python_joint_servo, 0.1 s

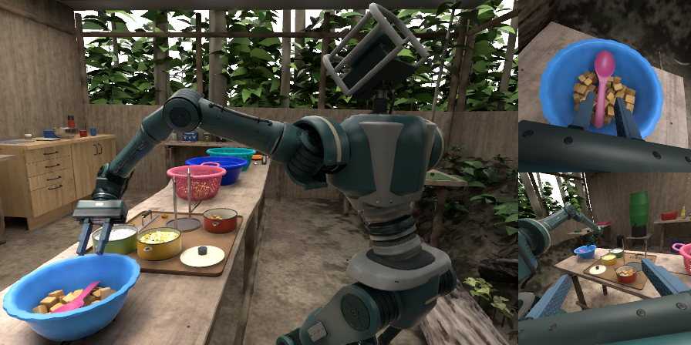R joints 29 34 6 108 -59 87 -47, 411 -180 347, 2 100 -7, 100 -1 8, 110. L joints -48 123 -14 67 -70 79 136, 238 707 139, -66 33 -68, 45 89 -1, 31. Torso joints 350. Base. Camera -500 702 459, 84 -51 -20, -51 -86 2
right.servo_j([0.511, 0.594, 0.100, 1.885, -1.035, 1.517, -0.819])
right.gripper.move(0.110)
left.servo_j([-0.838, 2.153, -0.248, 1.173, -1.214, 1.387, 2.374])
left.gripper.move(0.031)
torso.move(0.350)
base.move(0.000, 0.000, 0.000)

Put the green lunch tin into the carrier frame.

right.servo_j([0.513, 0.594, 0.097, 1.888, -1.037, 1.515, -0.817])
left.servo_j([-0.845, 2.150, -0.243, 1.166, -1.213, 1.386, 2.370])
base.move(-0.001, 0.009, -0.035)
